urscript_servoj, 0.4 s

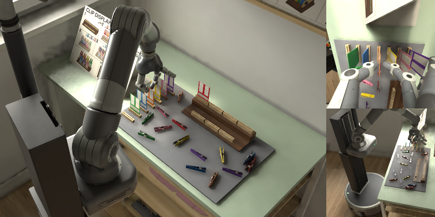R joints -33 39 13 97 -25 53 25, 483 393 113, 0 0 -100, 98 21 0, 10, tips 0 -17 176, 30 124 157, 0 15 178, -30 123 159. Torso joints 731. Base. Camera -231 -852 1361, 38 61 -69, 84 -54 0
servoj([-0.5789, 0.6724, 0.2227, 1.6892, -0.4359, 0.9294, 0.4338])
rq_move(239)
set_thumb([0.000, -0.017, 0.176])
set_index([0.030, 0.124, 0.157])
set_middle([0.000, 0.015, 0.178])
set_ring([-0.030, 0.123, 0.159])
set_torso([0.731])
set_base([0.000, 0.000, 0.0000])

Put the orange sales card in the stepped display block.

servoj([-0.5788, 0.6698, 0.2239, 1.6986, -0.4332, 0.9266, 0.4360])
rq_move(255)
set_thumb([0.000, -0.010, 0.176])
set_middle([0.000, 0.009, 0.178])
set_ring([-0.030, 0.125, 0.157])
set_base([0.000, 0.000, -0.0001])
